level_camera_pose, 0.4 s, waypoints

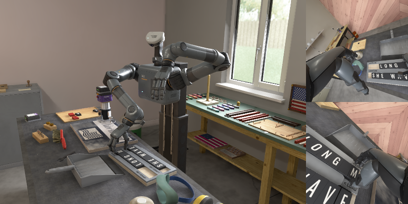R -178 627 1307, -2 100 -1, -79 -2 -61, 54, tips 17 12 123, 27 82 125, 6 82 125, -13 40 66. L 35 300 1236, 0 100 -1, 38 1 93, 96, tips 17 13 122, 29 -106 123, 6 -107 125, -18 -107 121. Base. Camera 674, 0 27 96, 100 -1 0
R455657577498600499421498439054t500500500i500500500m500500500r500500500 L509575559500600499538501593096t500500500i500500500m500500500r500500500 B500500500

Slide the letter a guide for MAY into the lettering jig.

R443621583498600498426498433054r500500501
